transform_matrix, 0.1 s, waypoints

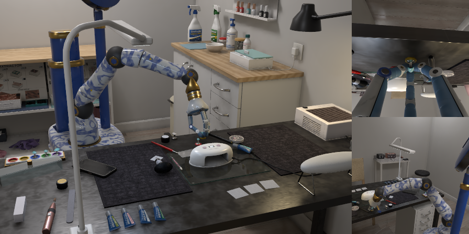R 569 362 774, 58 -6 -82, 49 82 29, 7, tips 0 -11 147, 10 6 147, -10 6 147. Base. Camera 1844 -475 1418, -82 45 -35, 48 88 0
matrix: -0.654 0.491 0.576 0.569 0.566 0.822 -0.059 0.362 -0.502 0.287 -0.816 0.774; gripper: 0.007; thumb: 0.000 -0.011 0.147; index: 0.010 0.006 0.147; middle: -0.010 0.006 0.147
base: 0.000 0.000 0.000

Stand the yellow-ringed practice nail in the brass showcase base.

matrix: -0.653 0.493 0.575 0.569 0.568 0.821 -0.059 0.362 -0.502 0.288 -0.816 0.774; gripper: 0.002; thumb: 0.000 -0.007 0.145; index: 0.006 0.004 0.145; middle: -0.005 0.003 0.144
